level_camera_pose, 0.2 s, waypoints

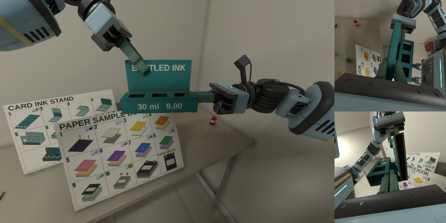R 52 128 290, -100 -1 -7, -7 9 99, 2. L -60 60 323, 62 79 -4, 7 -10 -99, 18. Base. Head -3 30. Camera 503, 0 51 86, 100 0 0
R513532322400499493493509599002 L485515331562579496507490401018 B500500500 E500500

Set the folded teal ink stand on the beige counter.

R515532322400499493493509599012 L485515331562579496507490401015 B499500500
